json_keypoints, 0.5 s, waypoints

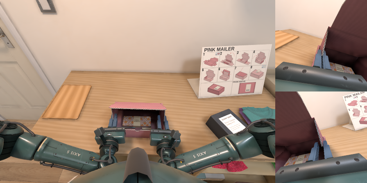R 438 -108 101, 99 -4 -10, -5 -100 -3, 16. L 447 106 102, 99 1 -10, 2 -100 6, 2. Base. Head 0 45. Camera 111 0 598, 71 0 -70, 0 -100 0
{"right": {"points": [319.1, -103.2, 113.1, 439.2, -90.1, 101.4, 437.6, -126.3, 100.2]}, "left": {"points": [328.1, 105.0, 114.3, 447.6, 95.4, 102.4, 447.2, 117.4, 101.1]}, "base": [0.0, 0.0, 0.000], "head": [0.001, 0.781]}

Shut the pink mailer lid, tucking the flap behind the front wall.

{"right": {"points": [291.6, -162.1, 152.1, 405.0, -127.3, 117.1, 410.1, -186.6, 126.4]}, "left": {"points": [328.8, 104.9, 113.3, 448.2, 97.2, 100.2, 447.7, 117.2, 99.3]}, "base": [0.1, 0.0, 0.000]}
